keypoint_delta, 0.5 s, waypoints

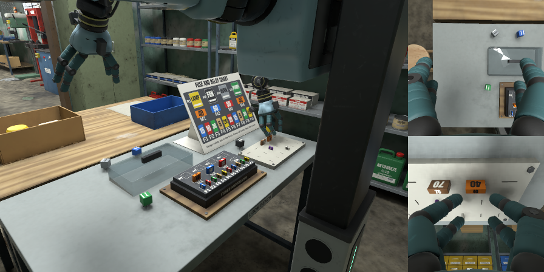R 299 425 1078, 28 92 -26, 67 0 74, 35, tips 19 -25 131, 19 26 131, -19 26 130, -19 -25 131. L -284 123 665, -34 89 30, 67 0 74, 112, tips 19 66 131, 19 -66 131, -19 -66 131, -19 66 131. Base. Camera 491, 0 38 92, 100 0 0

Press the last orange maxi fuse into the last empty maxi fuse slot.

R500518499497500498503500504i500500500m500500500r500500500 B500500500
